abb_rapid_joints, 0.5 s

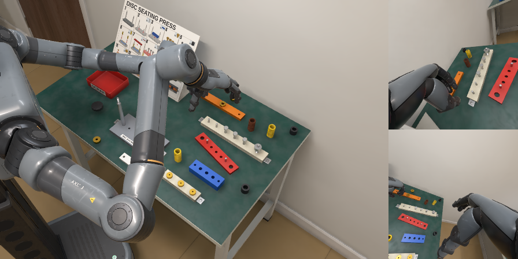R joints 51 78 -25 125 71 -89 53, 555 -241 460, 0 0 -100, 100 0 0, 96, tips 17 -13 122, 29 106 123, 6 107 125, -18 107 121. L joints 42 25 -42 82 31 -62 35, 677 46 155, -3 -11 -99, -96 27 0, 17, tips 16 -30 123, 25 -64 124, 6 -64 124, -13 -40 67. Torso joints 730. Base. Camera 182 -833 1222, 29 54 -79, 88 -47 0
T_ROB_R: MoveAbsJ [51.1,78.0,-25.0,124.7,71.0,-88.9,53.4], vmax, fine, tool0;
T_ROB_R: g_MoveTo 96.0;
T_ROB_R: Set_thumb [16.8,-12.7,121.9];
T_ROB_R: Set_index [29.1,105.9,123.5];
T_ROB_R: Set_middle [5.6,107.0,124.6];
T_ROB_R: Set_ring [-18.0,106.8,121.1];
T_ROB_L: MoveAbsJ [41.6,24.5,-42.2,82.4,31.0,-62.2,35.4], vmax, fine, tool0;
T_ROB_L: g_MoveTo 17.4;
T_ROB_L: Set_thumb [16.4,-30.2,122.9];
T_ROB_L: Set_index [25.1,-63.9,124.1];
T_ROB_L: Set_middle [5.6,-64.3,124.1];
T_ROB_L: Set_ring [-13.1,-40.3,66.7];
Set_torso [729.6];
Set_base [0.0,0.0,0.0];

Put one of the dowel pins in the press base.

T_ROB_L: MoveAbsJ [45.0,13.8,-47.2,62.4,26.7,-50.1,36.3], vmax, fine, tool0;
T_ROB_L: g_MoveTo 19.6;
T_ROB_L: Set_thumb [16.3,-28.8,123.1];
T_ROB_L: Set_index [24.7,-64.6,124.1];
T_ROB_L: Set_middle [5.6,-64.9,124.1];
T_ROB_L: Set_ring [-13.1,-40.4,67.0];
